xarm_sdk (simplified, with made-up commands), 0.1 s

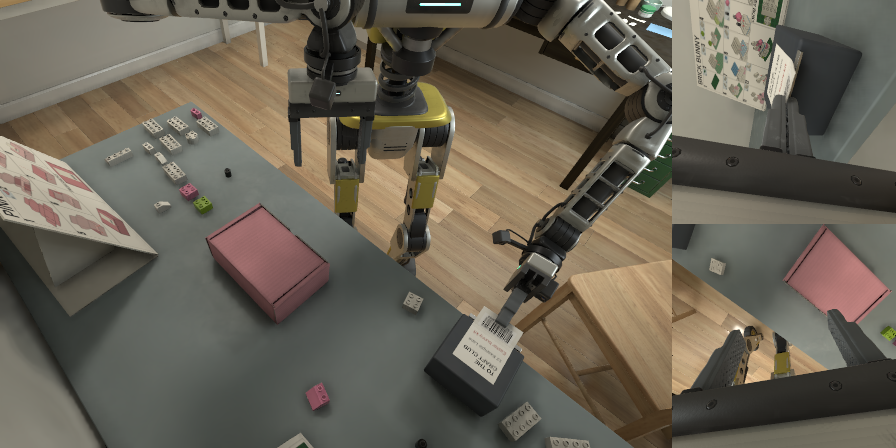R 368 -214 327, 14 0 -99, 0 -100 0, 85. L 549 89 84, 67 -70 -25, -17 18 -97, 0. Base. Camera 786 -269 699, -61 10 -79, 11 99 5
right.set_servo_cartesian([368.0, -214.3, 326.7, -179.9, -8.3, 0.0])
right.set_gripper_position(653)
left.set_servo_cartesian([548.6, 89.0, 84.0, -104.6, 0.2, -136.3])
left.set_gripper_position(1)
base.move(0.0, 0.0, 0.0)

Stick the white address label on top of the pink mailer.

right.set_servo_cartesian([369.0, -214.4, 326.5, -179.9, -8.2, 0.0])
left.set_servo_cartesian([548.1, 89.3, 76.8, -106.1, 0.1, -136.3])
